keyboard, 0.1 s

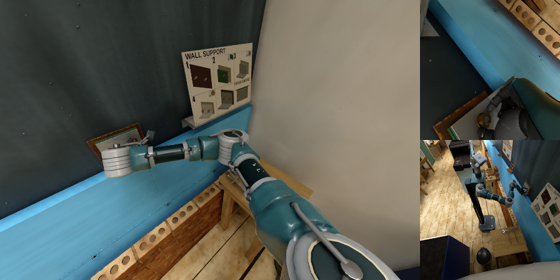R -304 388 437, -59 7 80, 38 90 21, 15, tips 15 26 125, 15 68 126, 7 43 74, -10 40 66, -21 39 59. Base. Head -32 40. Camera 1541, 0 65 76, 100 0 0

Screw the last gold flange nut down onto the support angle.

> d1 w1
